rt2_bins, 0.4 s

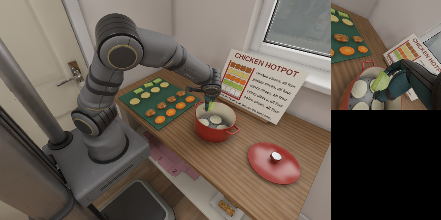R 482 -140 140, 0 1 -100, 95 31 0, 51, tips 12 7 105, 18 71 106, 3 71 105. Base. Camera -33 -431 625, 49 56 -67, 72 -69 -4

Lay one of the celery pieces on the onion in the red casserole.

0 129 125 120 128 128 128 141 128 128 128 128 128 128 128 128 128 128 128 128
